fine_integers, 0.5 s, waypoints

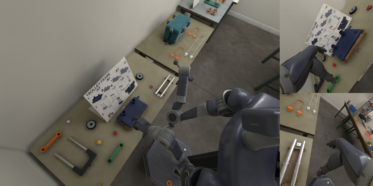R 344 -427 166, 4 2 -100, -38 -92 -3, 96, tips 15 -12 123, 21 106 124, 4 106 125, -13 107 122, -28 104 102. L 411 101 199, 24 21 -95, -92 36 -15, 96, tips 15 12 123, 24 -105 124, 6 -106 125, -10 -40 68, -22 -39 61. Base. Camera 348 323 1016, 21 -46 -87, -82 -56 10
34401,-42719,16580,-30536,6080,-556,9600,1493,-1205,12306,2112,10565,12424,394,10633,12532,-1255,10668,12163,-2815,10436,10223,41125,10054,19914,-16135,23154,555,9600,1506,1232,12298,2390,-10536,12436,591,-10616,12531,-1002,-3964,6771,-2166,-3861,6133,0,0,0

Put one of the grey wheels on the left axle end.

34400,-42765,16583,-30539,6079,-574,9600,1492,-1200,12307,2112,10562,12425,393,10631,12533,-1256,10666,12164,-2815,10434,10224,48294,14752,17669,-12878,24098,558,8488,1510,-154,12602,2381,-9543,12641,587,-9842,12627,-1011,-4037,6536,-2077,-3873,6002,17,32,2
